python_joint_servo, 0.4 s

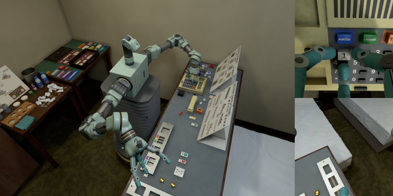R joints 152 82 -112 88 -142 91 -58, 485 -683 437, 76 -43 -49, -64 -63 -44, 142, tips 0 -82 147, 71 41 147, -71 41 147. L joints 93 69 -98 113 -123 102 -48, 421 378 52, 0 0 -100, 51 -86 0, 23, tips 0 21 147, 19 -11 147, -12 -7 144. Torso joints 288. Base. Camera 640 -960 1182, -32 62 -71, 91 41 -6
right.servo_j([2.644, 1.435, -1.956, 1.535, -2.481, 1.585, -1.019])
right.gripper.move(0.142)
right.move_thumb(0.000, -0.082, 0.147)
right.move_index(0.071, 0.041, 0.147)
right.move_middle(-0.071, 0.041, 0.147)
left.servo_j([1.615, 1.210, -1.706, 1.973, -2.148, 1.780, -0.832])
left.gripper.move(0.023)
left.move_thumb(0.000, 0.021, 0.147)
left.move_index(0.019, -0.011, 0.147)
left.move_middle(-0.012, -0.007, 0.144)
torso.move(0.288)
base.move(0.000, 0.000, 0.000)

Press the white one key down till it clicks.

left.servo_j([1.636, 1.211, -1.702, 1.974, -2.144, 1.806, -0.845])
left.gripper.move(0.028)
left.move_thumb(0.000, 0.022, 0.147)
left.move_index(0.019, -0.011, 0.146)
left.move_middle(-0.019, -0.011, 0.146)
